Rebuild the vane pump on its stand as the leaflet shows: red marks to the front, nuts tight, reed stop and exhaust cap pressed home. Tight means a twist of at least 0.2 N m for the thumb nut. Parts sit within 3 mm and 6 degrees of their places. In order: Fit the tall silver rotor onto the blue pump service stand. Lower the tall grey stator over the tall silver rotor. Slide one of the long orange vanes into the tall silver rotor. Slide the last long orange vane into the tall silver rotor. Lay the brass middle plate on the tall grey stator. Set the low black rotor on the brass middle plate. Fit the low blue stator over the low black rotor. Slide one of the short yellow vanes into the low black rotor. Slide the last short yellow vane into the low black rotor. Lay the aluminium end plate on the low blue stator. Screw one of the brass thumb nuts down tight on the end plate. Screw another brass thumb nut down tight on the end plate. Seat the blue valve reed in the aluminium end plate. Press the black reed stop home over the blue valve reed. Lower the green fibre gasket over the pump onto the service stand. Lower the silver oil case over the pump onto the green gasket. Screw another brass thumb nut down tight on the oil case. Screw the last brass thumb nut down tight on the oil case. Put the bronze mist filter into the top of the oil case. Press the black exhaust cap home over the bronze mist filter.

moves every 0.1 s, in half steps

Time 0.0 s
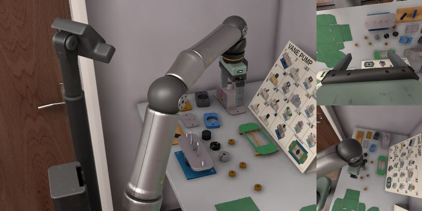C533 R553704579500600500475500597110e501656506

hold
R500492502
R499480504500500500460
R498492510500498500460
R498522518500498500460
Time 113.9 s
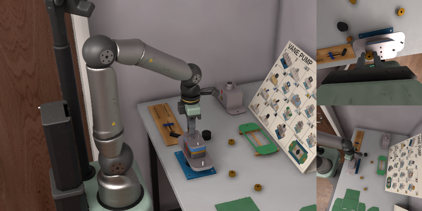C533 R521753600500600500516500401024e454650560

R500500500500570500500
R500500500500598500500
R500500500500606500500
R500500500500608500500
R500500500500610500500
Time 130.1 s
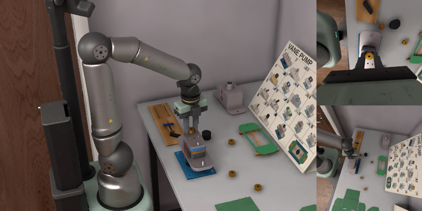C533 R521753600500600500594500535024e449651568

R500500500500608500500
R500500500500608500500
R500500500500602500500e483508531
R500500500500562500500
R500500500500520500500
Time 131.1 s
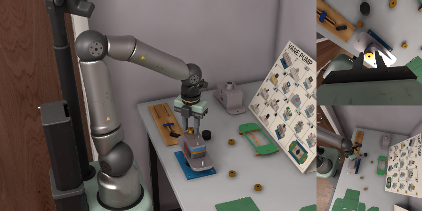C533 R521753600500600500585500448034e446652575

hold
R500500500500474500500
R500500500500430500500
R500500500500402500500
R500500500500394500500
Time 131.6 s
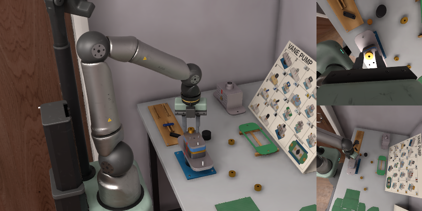C533 R521753600500600500600500501034e448651571

R498500500500392500500
R500500500500392500500
R500500500500390500500
R500500500500390500500
R500500500500392500500
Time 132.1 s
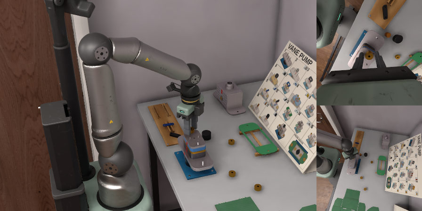C533 R521753600500600500549500587034e450650566

R500500500500392500500
R500500500500392500500
R500500500500392500500
R500500500500392500500
R500500500498392500500
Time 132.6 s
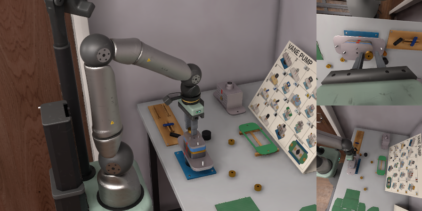C533 R521753600500600500450500587034e452650563

R500500500498392500500
R500500500500392500500
R500500500500390500500
R500500500500390500500
R500500500500392500500
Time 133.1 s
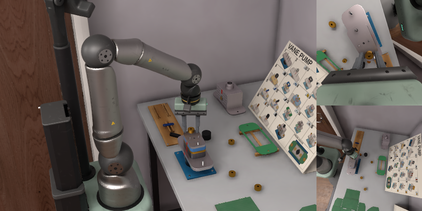C533 R521753600500600500400500500034e453650562

R500500500500392500500
R500500500500392500500
R500500500500392500500
R500500500500392500500e497500503
R500500500500390500500
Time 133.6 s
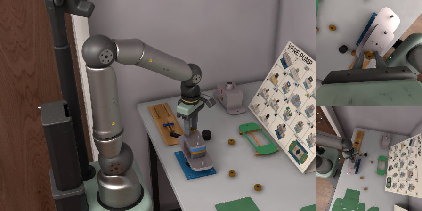C533 R521753600500600500449500414034e453650561

R500498500500392498500
R500498500500392498500
R500500500500416500500
R500502500500460500500
hold
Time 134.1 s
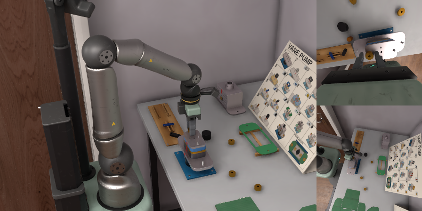C533 R521753600500600500516500401034e453650560

R500500500500500500500
R500500500500500500466
hold
hold
hold
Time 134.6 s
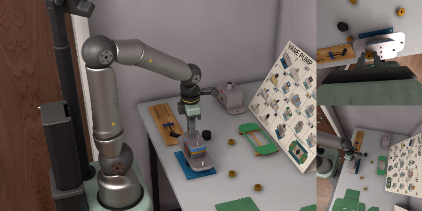C533 R521753600500600500517500401024e453650560

R500500500500508500500
R500500500500548500500
R500500500500588500500
R500500500500604500500
R500500500500608500500
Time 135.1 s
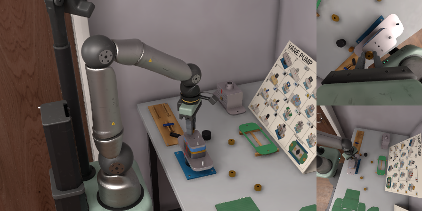C533 R521753600500600500453500412024e453650561

R500500500500610500500
R500500500500608500500
R500500500502608500500
R500500500502608500500
R500500500500610500500
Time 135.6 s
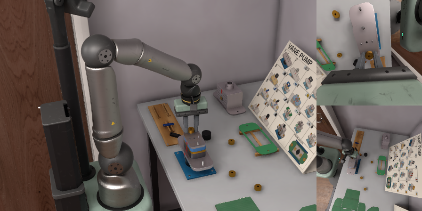C533 R521753600500600500400500497024e453650562

R500500500500610500500
R500500500500608500500
R500500500500608500500e494500511
R500500500500610500500
R500500500500608500500
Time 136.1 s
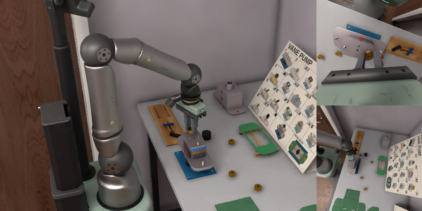C533 R521753600500600500447500585024e452650563

R500500500500608500500
R500500500500610500500
R500500500500608500500
R500500500500608500500
R500500500500608500500
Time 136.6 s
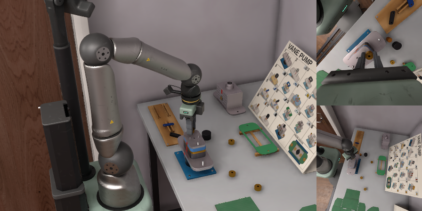C533 R521753600500600500546500589023e451650565

R500500500500610500500e488502516
R500500502500610500500
R500500500500610500500
R500500500500610498500
R500500500500612498500
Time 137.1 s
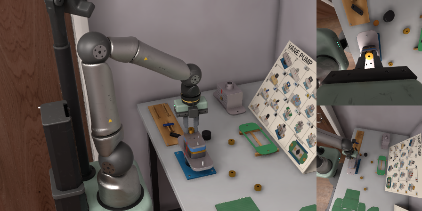C533 R521753600500600500600500506024e449651569

R500500500500612500500
R500500500500604500500e486504528
R500500500500566500500
R500500500500524500500
hold
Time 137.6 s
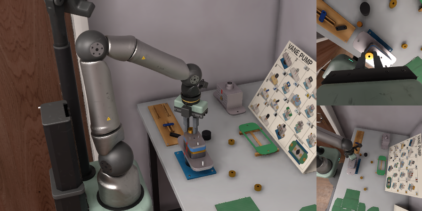C533 R521753600500600500585500448022e447652574

hold
R500500500500500500512
hold
hold
hold
R500488500
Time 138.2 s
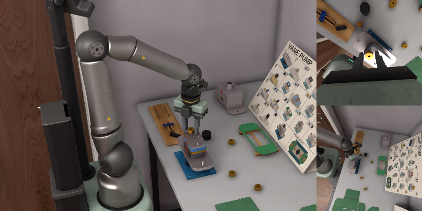C533 R521753600500600500585500448034e447652573

R500470500
R505460495500494500500e480502500
R515458487500486500500e495498487
R527470477500468500500e518494475
R539488470500444500500
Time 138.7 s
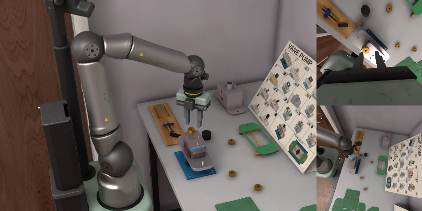C533 R525744598500600500591500460034e445652572

R547504461500424500500
R550514460500410500500
R547522461500402500500
R547526461500400500500
R545528463500400500504
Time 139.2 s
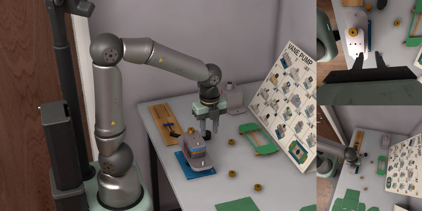C533 R538748587500600500591500542034e460650562

R545530463500400498500
R545534465500400498500
R542536466498400500500
R540542468498400500500
R535546469500400498500e558514461
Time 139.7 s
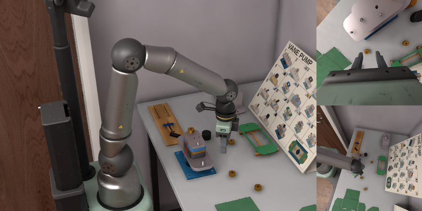C533 R550758577499600500517500599038e476652555

R530552474500410498500
R525558479500428500500
R517556487498452500500
R510544492500478500500
R503526497500494500500
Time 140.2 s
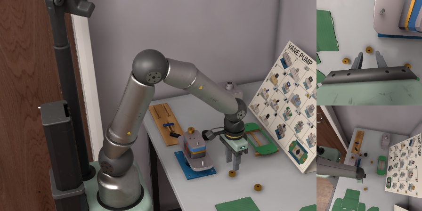C533 R556772572500600500460500592038e491657546

R500512500
hold
hold
hold
R500512500
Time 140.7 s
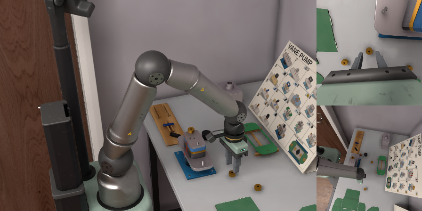C533 R556774572500600500460500592038e492657545

R500526500
R502532500
R500530500
R500524500
R500518500
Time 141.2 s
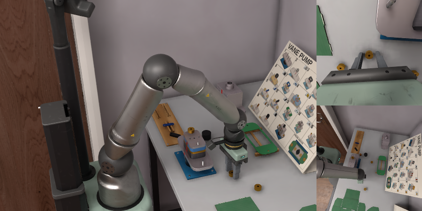C533 R556782572500600500460500592038e497660544

R500510500
R500502500500500498462
hold
R500500500500500500500
hold
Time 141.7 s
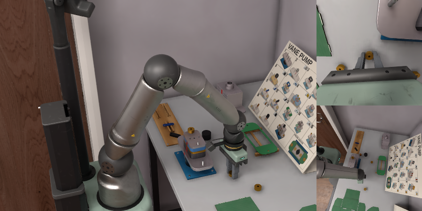C533 R556783572500600500460500592024e498660544

R500496500
R500482500
R498464502500496500500
R496444501500474500500
R491434502500450500500
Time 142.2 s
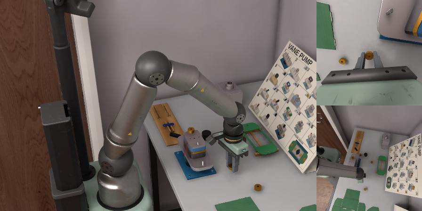C533 R555773572500600500448500585024e492657545

R487438503500426500500
R485448505500410502500
R480454506500402502500e459488501
R476458509500400500500e455486509
R469460510500400500500e450486522
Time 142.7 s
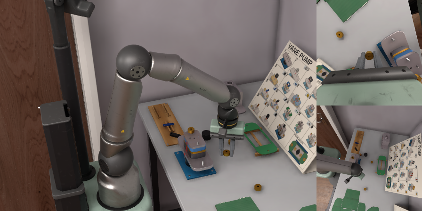C533 R549759574500600500401500514024e479653547

R467464511500400500500
R465468511498402500500
R464472513498404500500
R463474512500404502500
R461476512500404502500
